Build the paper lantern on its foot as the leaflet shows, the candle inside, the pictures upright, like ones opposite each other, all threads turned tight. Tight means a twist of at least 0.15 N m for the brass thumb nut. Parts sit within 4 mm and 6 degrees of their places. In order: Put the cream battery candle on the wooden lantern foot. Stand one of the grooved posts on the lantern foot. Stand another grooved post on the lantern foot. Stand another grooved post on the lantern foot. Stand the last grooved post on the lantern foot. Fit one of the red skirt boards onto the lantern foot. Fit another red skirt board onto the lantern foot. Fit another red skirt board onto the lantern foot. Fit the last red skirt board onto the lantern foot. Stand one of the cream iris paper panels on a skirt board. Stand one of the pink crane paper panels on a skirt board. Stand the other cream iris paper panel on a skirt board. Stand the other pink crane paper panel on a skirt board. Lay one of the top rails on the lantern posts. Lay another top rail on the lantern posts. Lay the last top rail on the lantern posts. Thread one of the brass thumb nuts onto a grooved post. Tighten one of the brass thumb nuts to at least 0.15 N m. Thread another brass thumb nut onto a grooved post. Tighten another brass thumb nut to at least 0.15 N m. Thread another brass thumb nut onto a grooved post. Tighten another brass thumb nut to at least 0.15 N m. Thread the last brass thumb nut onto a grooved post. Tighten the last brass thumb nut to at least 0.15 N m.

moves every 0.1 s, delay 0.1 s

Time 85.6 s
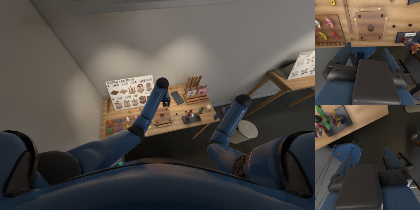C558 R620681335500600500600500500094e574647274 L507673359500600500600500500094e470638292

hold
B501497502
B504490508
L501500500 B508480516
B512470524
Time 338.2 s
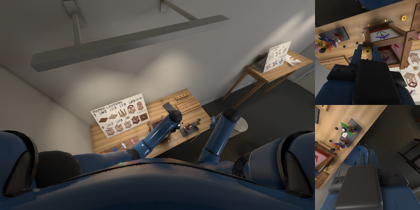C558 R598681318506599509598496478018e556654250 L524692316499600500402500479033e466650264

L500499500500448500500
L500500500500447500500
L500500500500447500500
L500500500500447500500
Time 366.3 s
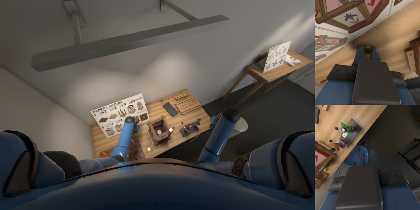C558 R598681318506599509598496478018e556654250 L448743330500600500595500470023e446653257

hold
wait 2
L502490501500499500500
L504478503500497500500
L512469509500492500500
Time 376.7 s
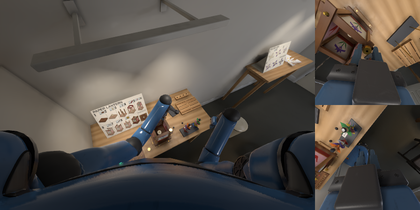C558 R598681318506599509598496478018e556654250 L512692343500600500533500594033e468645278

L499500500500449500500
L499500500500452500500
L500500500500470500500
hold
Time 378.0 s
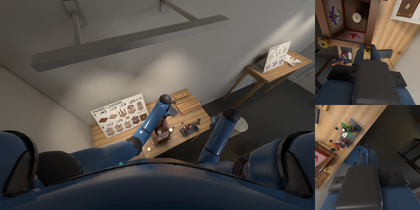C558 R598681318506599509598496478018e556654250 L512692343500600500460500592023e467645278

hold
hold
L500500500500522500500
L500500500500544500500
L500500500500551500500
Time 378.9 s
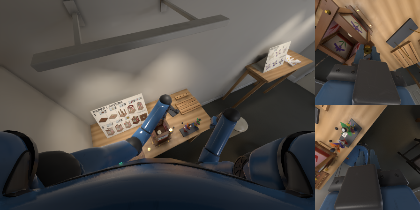C558 R598681318506599509598496478018e556654250 L512692343500600500564501577023e467645278

L500500500500552499500
L501500500500551500500
L501500500500551500500
L500500500500552499500
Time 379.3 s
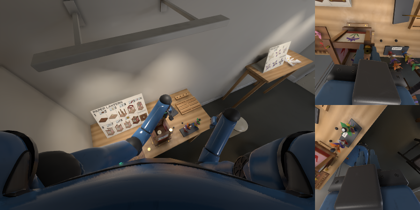C558 R598681318506599509598496478018e556654250 L512692343499600500600501509023e468645278

L500500500500552499500
L501500500500551499500
L501500500500551499500
L501500500500551499500
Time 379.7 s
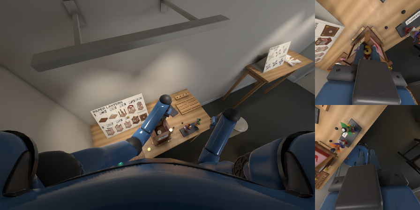C558 R598681318506599509598496478018e556654250 L512692343500600500576500436023e468646278

L500500500500551500500
L500500500500552500500
L500500500500552500500
L500500500500551500500
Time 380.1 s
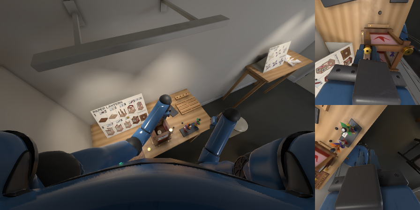C558 R598681318506599509598496478018e556654250 L512692343500600500508500400023e467645278

L500500500500551500500
L500500500500551499500
L500500500500551499500
L501500500500552500500
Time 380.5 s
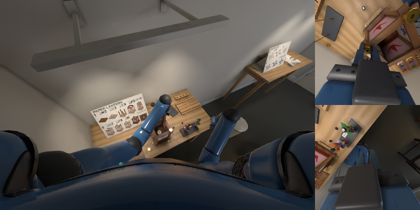C558 R598681318506599509598496478018e556654250 L512692343500600499436499423023e467645278

L501500500501552500500
L500500500500551499500
L500500500500551499500
L500500500500551499500
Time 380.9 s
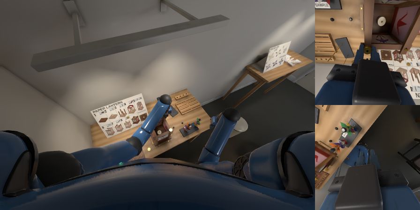C558 R598681318506599509598496478018e556654250 L512692343499600500400499492023e468645278

L501500499500548499510
L501500499500530499500
hold
L500500500
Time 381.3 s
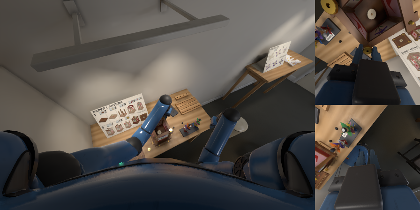C558 R598681318506599509598496478018e556654250 L512692343500600500407500537033e468646278

hold
L500500500500500500500
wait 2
L500499500500478500500
L500499500500456500500
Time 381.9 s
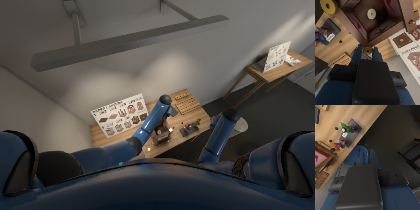C558 R598681318506599509598496478018e556654250 L512692343500600500405500533033e467646278

L499500500500449500500
L499500500500449500500
L500500500500449500500
L500500500500449500500
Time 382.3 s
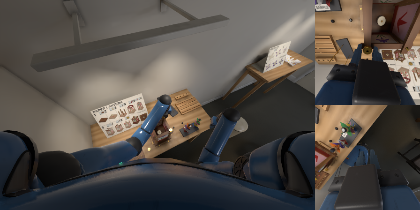C558 R598681318506599509598496478018e556654250 L512692343500600500409500458033e467646278

L500500500500449500500
L500500499500449500500
L500499499500449500500
L500499500500449500500
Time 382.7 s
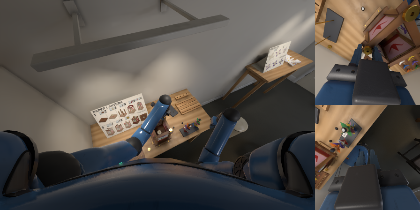C558 R598681318506599509598496478018e556654250 L512693343500600500466500406033e467646278

L500500500500448500500
L500500500500448500500
L500500500500449500500
L500500500500449500500
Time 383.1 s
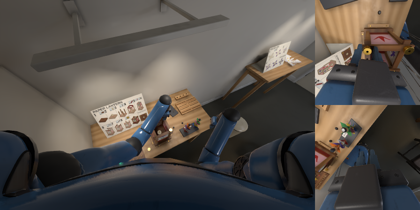C558 R598681318506599509598496478018e556654250 L512692343500600500543500410033e467646278

L500500500500449500500
L500499500500449500500
L500499500500449500500
L500500500500449499500
